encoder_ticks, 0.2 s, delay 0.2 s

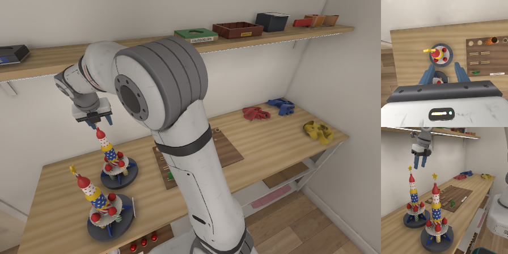R joints -27 16 96 -12 51 34, 586 230 1177, 34 -1 -94, -1 -100 0, 50. Torso joints 547. Camera 0 115 1586, 68 -31 -66, -42 -91 0
1738,2233,3137,1909,2626,2435,50,547

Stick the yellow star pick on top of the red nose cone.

1809,2177,3201,1935,2607,2353,50,547
